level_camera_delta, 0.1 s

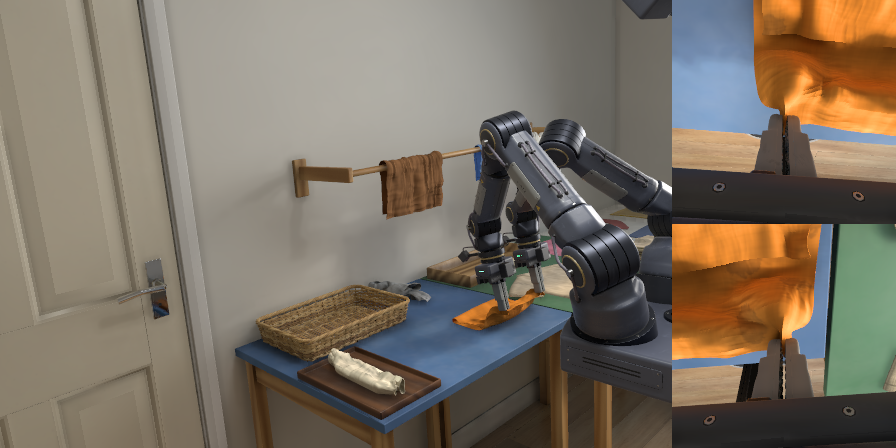R 528 555 1571, 15 97 -17, 77 0 64, 2. L 395 555 1458, 14 97 -18, 76 0 64, 3. Base. Camera 631, -2 20 98, 100 9 0

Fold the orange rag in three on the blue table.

R487487516491500493502 L487487516492500492502 B500500500
